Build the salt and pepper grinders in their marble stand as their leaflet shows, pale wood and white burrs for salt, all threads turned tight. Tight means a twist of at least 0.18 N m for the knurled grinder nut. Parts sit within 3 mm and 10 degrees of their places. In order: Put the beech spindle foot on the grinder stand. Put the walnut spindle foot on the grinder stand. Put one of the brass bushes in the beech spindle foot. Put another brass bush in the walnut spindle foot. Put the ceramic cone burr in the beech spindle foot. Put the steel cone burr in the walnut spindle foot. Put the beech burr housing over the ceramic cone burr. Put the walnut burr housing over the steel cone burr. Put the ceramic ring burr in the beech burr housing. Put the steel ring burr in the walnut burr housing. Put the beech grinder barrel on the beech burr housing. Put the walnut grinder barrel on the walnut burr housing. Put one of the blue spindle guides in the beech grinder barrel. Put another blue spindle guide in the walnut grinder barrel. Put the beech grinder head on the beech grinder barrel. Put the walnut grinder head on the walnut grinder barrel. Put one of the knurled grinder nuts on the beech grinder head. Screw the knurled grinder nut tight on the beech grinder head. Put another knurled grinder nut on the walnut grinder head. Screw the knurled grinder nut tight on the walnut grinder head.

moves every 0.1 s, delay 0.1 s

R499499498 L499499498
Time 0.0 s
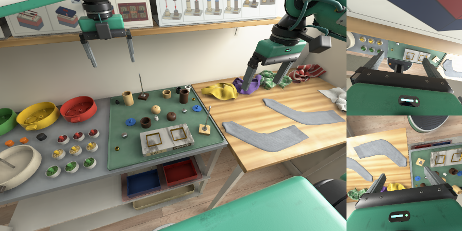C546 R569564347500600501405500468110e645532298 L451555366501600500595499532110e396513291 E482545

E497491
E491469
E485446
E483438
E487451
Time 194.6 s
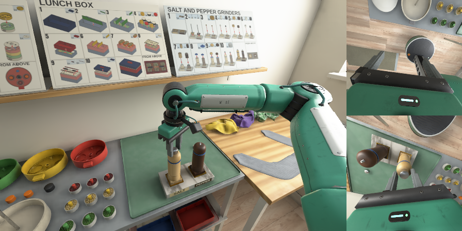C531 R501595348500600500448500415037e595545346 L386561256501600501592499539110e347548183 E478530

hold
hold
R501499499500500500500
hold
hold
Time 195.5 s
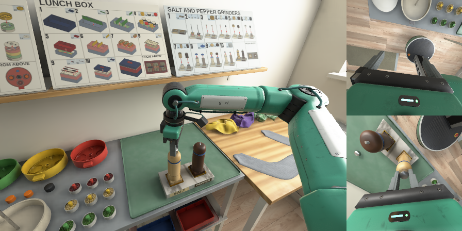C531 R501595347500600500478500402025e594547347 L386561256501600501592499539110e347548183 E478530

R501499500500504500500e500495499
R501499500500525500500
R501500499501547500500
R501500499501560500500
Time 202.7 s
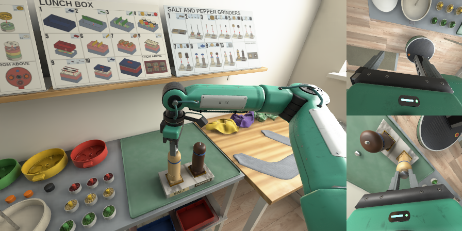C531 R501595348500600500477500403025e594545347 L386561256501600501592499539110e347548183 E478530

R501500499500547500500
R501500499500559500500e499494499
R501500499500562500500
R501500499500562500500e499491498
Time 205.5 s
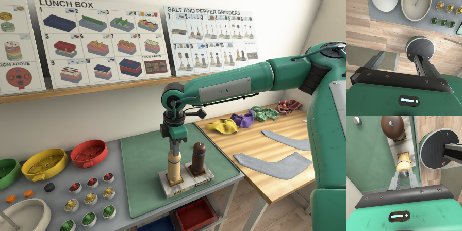C531 R501596348500600500532500405025e591519338 L386561256500600501592499539110e347548183 E478530

hold
R501500500500500500512
hold
hold
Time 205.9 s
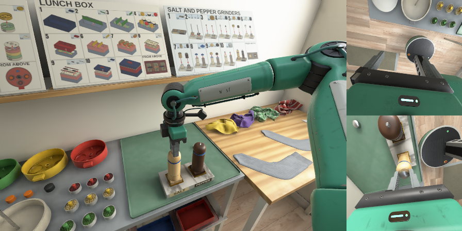C531 R501596348500600500530500404037e591519338 L386561256501600501592499539110e347548183 E478530

hold
R502499499500496500500
R501499499500477500500
R501499499500456501500
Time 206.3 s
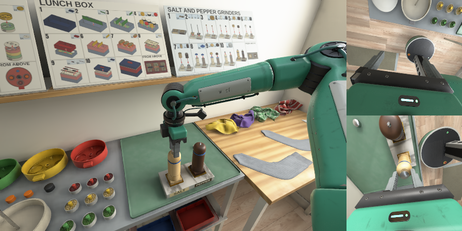C531 R501596348500600500534500406037e591519338 L387561256501600501592499539110e347548183 E478530

R501500500500444501500e503513505
R501500500500441500500
R501499499500442500500
R501499499500442500500
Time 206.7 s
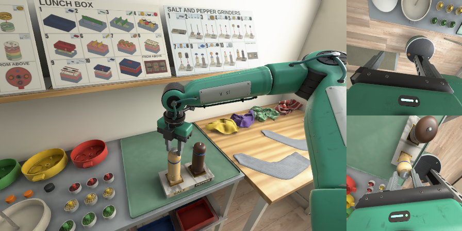C531 R501596348500600500591500458037e593523340 L386561256501600501592499539110e347548183 E478530

R501500499500441500500e501512505
R501500499500442500500
R501499499500442500500
R500499500500442500500e500510504
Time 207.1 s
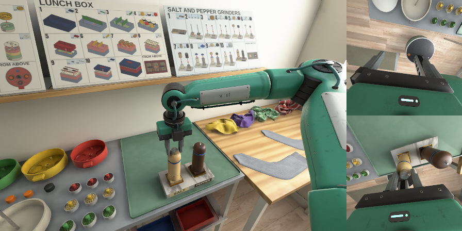C531 R501596348500600500587500549037e594530343 L387561256501600501592499539110e347548183 E478530

R501499500499442500500
R501499499499442500500e501508503
R501500499500442501500
R501500499500442501500
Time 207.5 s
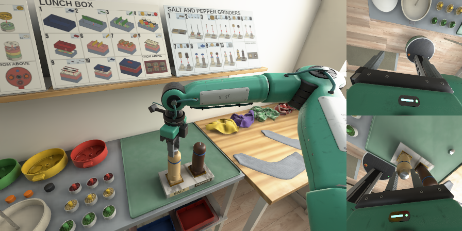C531 R501595348500600500533500595037e594533343 L387561256501600501592499539110e347548183 E478530

R501500499500441500500e499509503
R501499499500442500500
R501499498500442500500
R501499499500442500500e499509503
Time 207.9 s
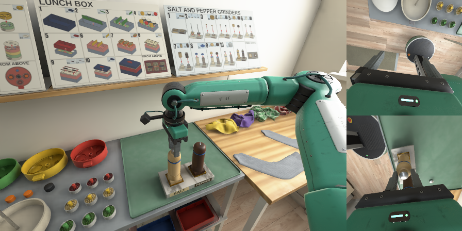C531 R501595348500600500452500588037e594536344 L387560256501600501592499539110e347548183 E478530

R501499499500441500500
R501499499499445500500e500505502
R501500499499465500500
R501499500500487500500
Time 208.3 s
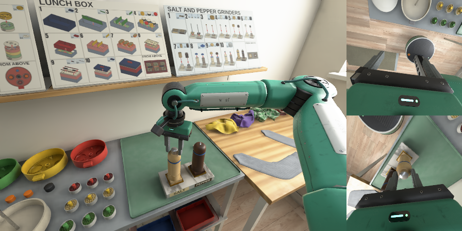C531 R501595347500600500404500527037e594540345 L387560256501600501592499539110e347548183 E478530

hold
R501499499
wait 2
R501500499500500500493
hold
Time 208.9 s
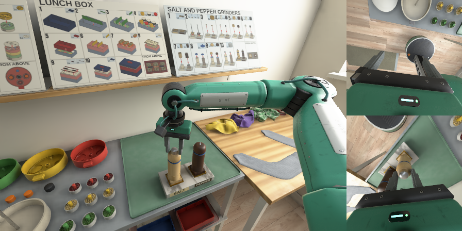C531 R501595347500600500403500522037e594540345 L386561256501600501592499539110e347548183 E478530

R501499499500500500493
hold
R501499500500500500493
hold
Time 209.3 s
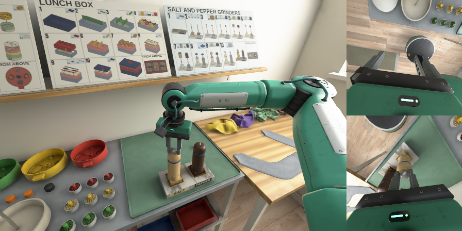C531 R501595347500600500403500522025e594540345 L386561256501600501592499539110e347548183 E478530

R501499499500512500493
R501500499500532500500
R501500499501548500500
R501500499501554500500e499491498
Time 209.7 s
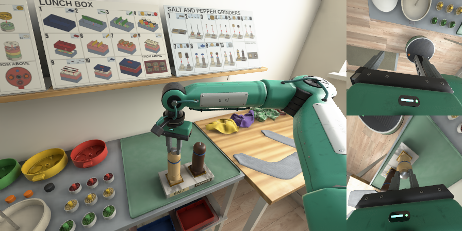C531 R501595347500600500409500541025e594540345 L387561256501600501592499539110e347548183 E478530

R501500499500554500500
R501500500500555500500
R501500500500555500500
R501500500500555500500e498491498
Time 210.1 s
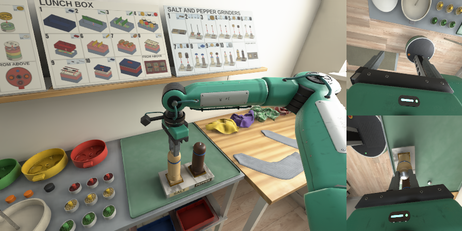C531 R501596348500600500464500593025e594537345 L386561256501600501592499539110e347548183 E478530

R501500499500555500500
R501500499500554500500
R501500499500555500500e498490497
R501500499500555500500
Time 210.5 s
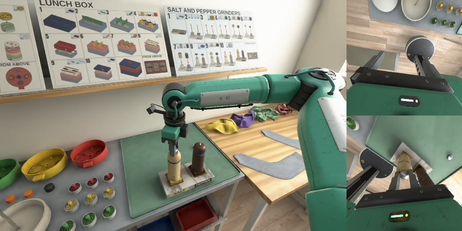C531 R501596348500600500541500591025e594533344 L386561256501600501592499539110e347548183 E478530

R501500499500555500500
R501500499500555500500e497491498
R501500500500555500500
R501500500500556500500
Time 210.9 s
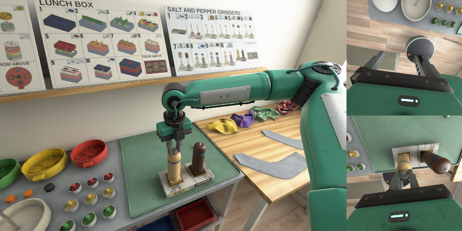C531 R501596348500600500593500536025e594529342 L386561256500600501592499539110e347548183 E478530

R501499499500544500500e497492497
R501499499500523500500
hold
hold
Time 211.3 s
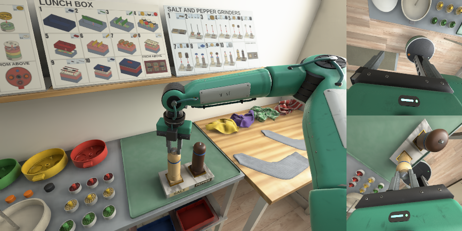C531 R501596348500600500598500478025e593526341 L386560256501600501592499539110e347548183 E478530

hold
hold
R501499499500515500500
R501499499500527500500
R501499500500522500500
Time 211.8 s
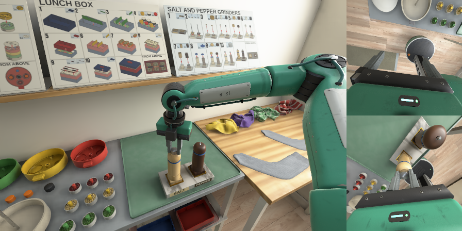C531 R501596348500600500594500466026e593525341 L386560256501600501592499539110e347548183 E478530

hold
hold
R501499499
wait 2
R501499499500501500517
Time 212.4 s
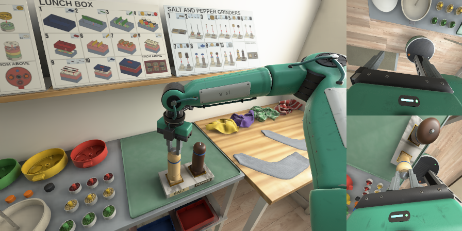C531 R501596348500600500589500454025e593525341 L386560256501600501592499539110e347548183 E478530

hold
hold
hold
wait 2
R501489499
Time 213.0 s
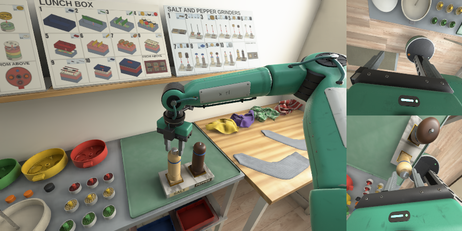C531 R501596348500600500588500453042e593525341 L386560256501600501592499539110e347548183 E478530

R501479501
R505481507e504493495
R511492516500497501500
R517510528500485501500
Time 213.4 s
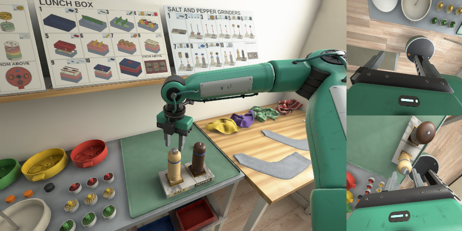C531 R502590350500600500589500454042e595523339 L387561256501600501592499539110e347548183 E478530

R520524535500472500500
R521529535500460500500
R518526530500452500500e508522505
R516524526501449500500e506519504
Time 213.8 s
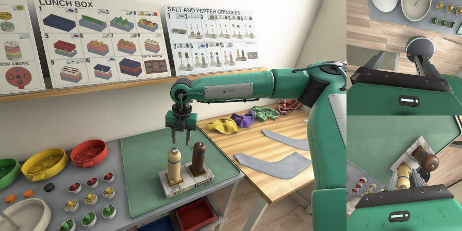C531 R508597362500600499599500487042e599531340 L386560256501600501592499539110e347548183 E478530

R515523525501448500500e505519504
R516524526500448501500e505520504
R516524527500447501500e503519504
R516524527501448501500e503518503
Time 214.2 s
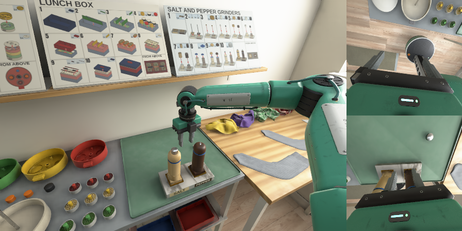C531 R514608373500600499582500558042e601539342 L387561256501600501592499539110e347548183 E478530

R515524526501447500500e502517503
R515523525501448500500e499516504
R515523526500449500500e498514504
R517526529500450500500
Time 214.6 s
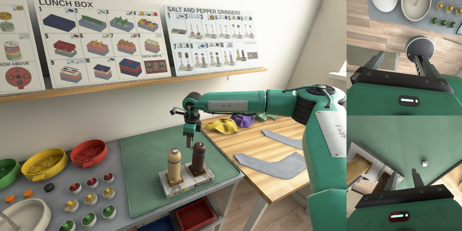C531 R520618385500600500521500598042e602546343 L386560256500600501592499539110e347548183 E478530

R518527530500454500500
R517525527500466501500
R514520523500480501500
R509513515501491500500
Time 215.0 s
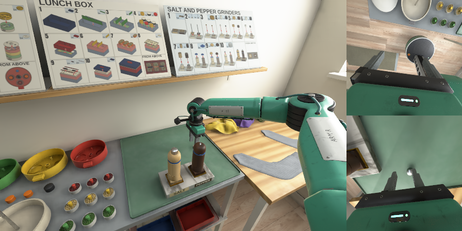C531 R527629397500600499459501591042e602553345 L386561256500600501592499539110e347548183 E478530

R505507508
hold
hold
hold
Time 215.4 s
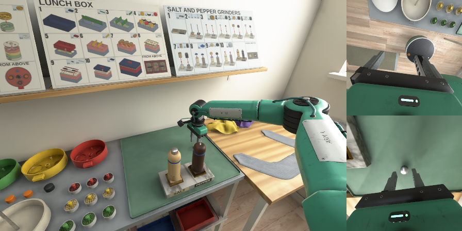C531 R529633402500600500452500588042e601555345 L387561256500600501592499539110e347548183 E478530

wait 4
R500499499
hold
hold
R500507499
R500515500
R500517500
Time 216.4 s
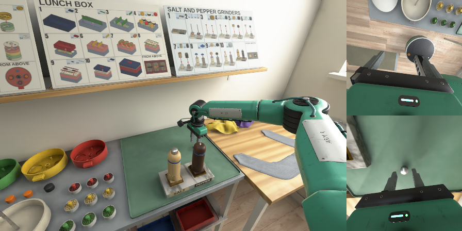C531 R529634402500600500452500588042e600555345 L387561256500600501592499539110e347548183 E478530

R501513500
R501507499
hold
hold
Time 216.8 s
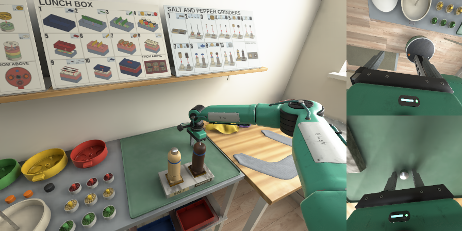C531 R529640402500600500452500588042e600558346 L387561256500600501592499539110e347548183 E478530

hold
R501499499500500500460
R501499499500500500460
R501499499500500500464
hold
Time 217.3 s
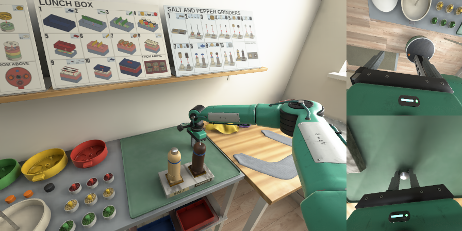C531 R529640402500600500452500588025e600558346 L387561256500600501592499539110e347548183 E478530

hold
hold
R500487499
R500474498500499500500e502489498
R498461492500497500500e504481496
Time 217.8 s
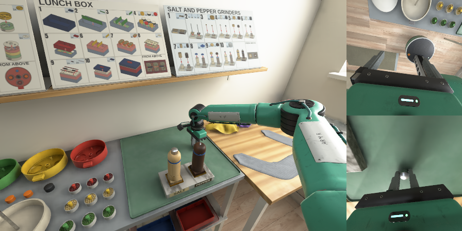C531 R529637402500600500452500588024e600557346 L387561256500600501592499539110e347548183 E478530

R496457484500492500500
R494460475500477500500
R494466469499461500500
R495471469499452500500
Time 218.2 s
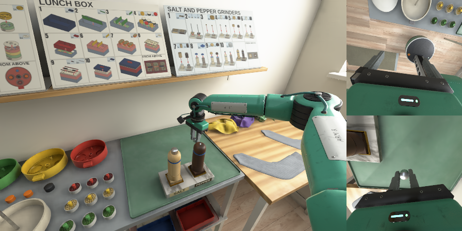C531 R527621394500600501433499575024e604550343 L387560256501600501592499539110e347548183 E478530

R496472473499449500500e508491494
R497472476499449500500e507489494
R497472476499449500500
R497471477500448500500
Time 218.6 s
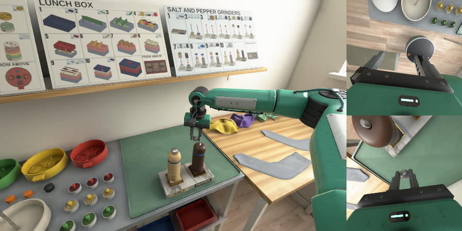C531 R526609383500600500401500511024e608547340 L386561256500600501592499539110e347548183 E478530

R498471478500448500500
R498470478499448500500e503492496
R497470477499449500500e503491496
R497467474500455500500e502490496
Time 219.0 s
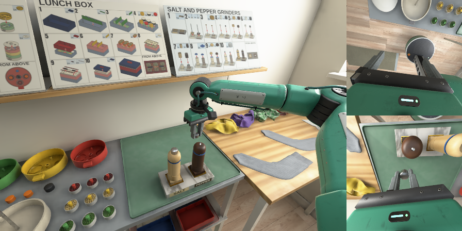C531 R524597374500600500419500441024e611544338 L386560256500600501592499539110e347548183 E478530

R497466471500462500500e502491496
R497476472500476500500e502494497
R498490476499490500500e501496498
R499502485499498500500
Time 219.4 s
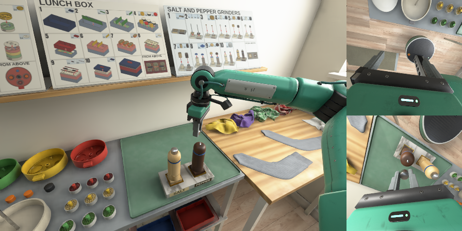C531 R523586363500600501454501411024e612541336 L386561256501600501592499539110e347548183 E478530

R500509493
R500510497
R500507499
hold
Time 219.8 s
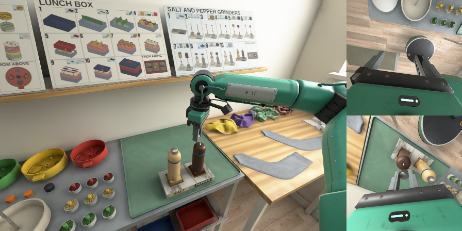C531 R523590361500600500455500411024e613541336 L386561256501600501592499539110e347548183 E478530

R501500499
hold
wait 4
R505501496
R509502493
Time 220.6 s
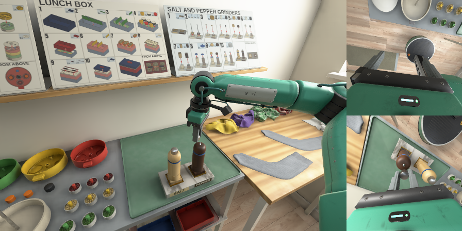C531 R523590361500600500455500411024e613541336 L386561256500600501592499539110e347548183 E478530

R511503493
R509504495
R505505497
R501505498
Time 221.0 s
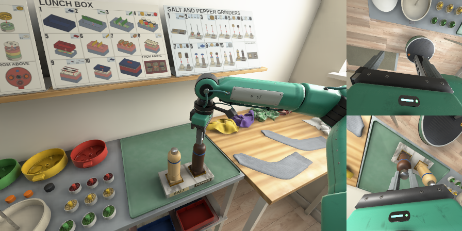C531 R526592359500600500455500411024e616543334 L386560256500600501592499539110e347548183 E478530

R500505499
R501505499
R501503499
hold
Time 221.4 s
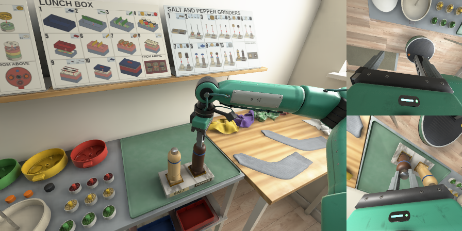C531 R527594358500600500455500411024e617544334 L386561256501600501592499539110e347548183 E478530

hold
hold
R500500499500524500500
R500500499500549500500e498495500
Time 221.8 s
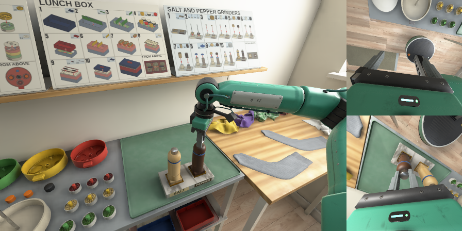C531 R527594358500600500452500412024e617544334 L386561256500600501592499539110e347548183 E478530

R500501499500561500500
R500501499500562500500e499493499
R500501499500562500500
R500501499500562500500
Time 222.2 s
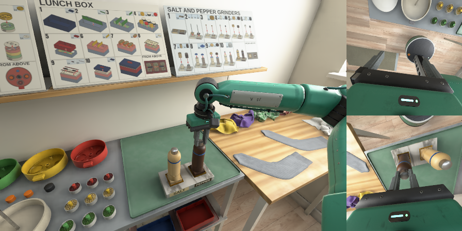C531 R526595358500600500402500479024e616542334 L386561256500600501592499539110e347548184 E478530

R500501500500562500500e498496500
R500501500500561500500
R500501500500561500500
R500501500501561500500e497494500
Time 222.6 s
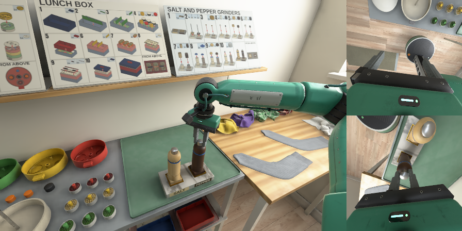C531 R526594358500600500421500562024e616540333 L386560256501600501592499539110e347548184 E478530

R500501500501562500500
R501501501500562500500e498493499
R501501501500563500500
R501501501500562500500
